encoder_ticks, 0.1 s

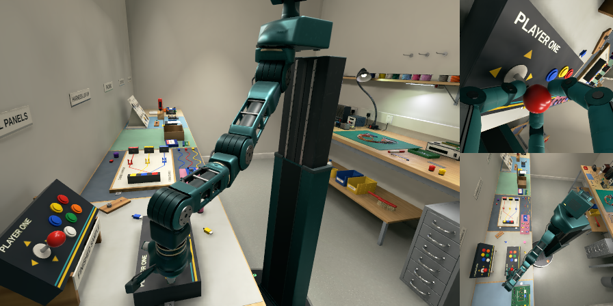R joints -33 50 40 -6 -95 131, 520 178 101, -10 -73 -68, -10 -67 74, 32, tips 0 -23 152, 21 12 152, -22 13 152. Torso joints 753. Base. Camera 639 679 553, -48 -81 -33, -87 50 4
1670,2615,2504,1984,972,3542,32,0,-23,152,21,12,152,-22,13,152,753,0,0,2048

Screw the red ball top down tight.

1651,2537,2663,1974,905,3410,38,0,-27,152,24,14,152,-25,14,151,753,0,0,2048
